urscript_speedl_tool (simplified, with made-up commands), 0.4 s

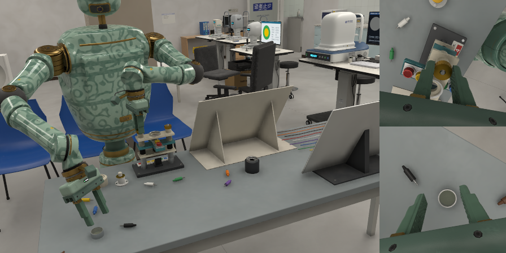R -296 534 796, 32 93 -16, -46 0 -89, 52. L -218 425 1180, 0 100 0, -50 0 87, 25. Base. Camera 603, -2 34 94, 100 7 0

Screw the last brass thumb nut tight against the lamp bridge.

right: speedl(in_tool([0.000, 0.000, 0.000, 0.00, 0.00, 0.00]), a=5)
right: rq_move(135)
left: speedl(in_tool([0.000, 0.000, 0.000, 0.00, 0.01, 0.02]), a=5)
left: rq_move(173)
set_base([0.000, 0.000, 0.000])
